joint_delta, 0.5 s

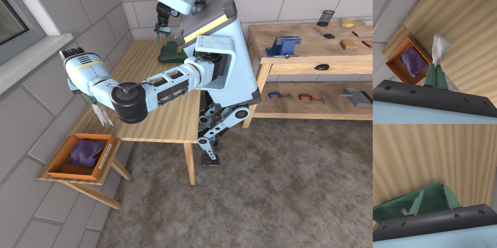R joints 142 76 -110 134 -93 82 -33, 408 -327 991, 25 1 -97, 97 1 25, 44. L joints 122 54 -85 92 -95 90 -16, 583 340 1025, 23 2 -97, -78 -59 -20, 3. Torso joints 415. Base. Camera 49 820 1481, 14 -62 -77, -99 -12 -8

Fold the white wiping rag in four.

R500500500500500500500501 L487438512574522535810497 B500500500
